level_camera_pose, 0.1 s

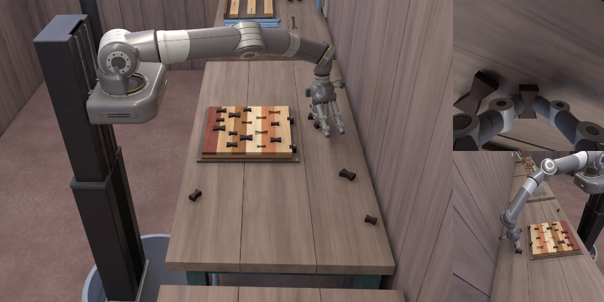R 327 1047 1573, 3 100 -8, 31 -8 -95, 7, tips 0 -17 176, 30 119 162, 0 14 178, -30 120 162. Base. Camera 1077, -3 60 80, 100 4 0
R582762643503600492531492405007t500500500i500500500m500500500r500500500 B500500500

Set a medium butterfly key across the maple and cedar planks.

R580756644502600493530492405000t500508497i500492506m500487494r500492506
